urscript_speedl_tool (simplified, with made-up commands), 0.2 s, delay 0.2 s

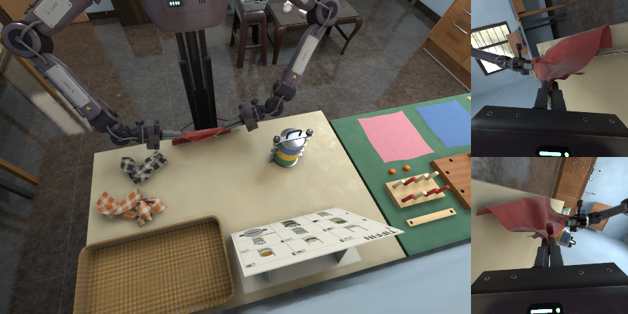R -230 741 539, 92 31 23, 20 -89 41, 2. L -30 741 589, -92 31 -23, 37 89 -27, 5. Base. Camera 844, 1 86 51, 100 -1 0

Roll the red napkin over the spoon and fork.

right: speedl(in_tool([-0.003, -0.043, 0.005, 0.17, 0.10, -1.07]), a=5)
right: rq_move(255)
left: speedl(in_tool([-0.005, 0.036, 0.021, -0.15, 0.16, 1.04]), a=5)
left: rq_move(239)
set_base([0.000, 0.000, 0.00])
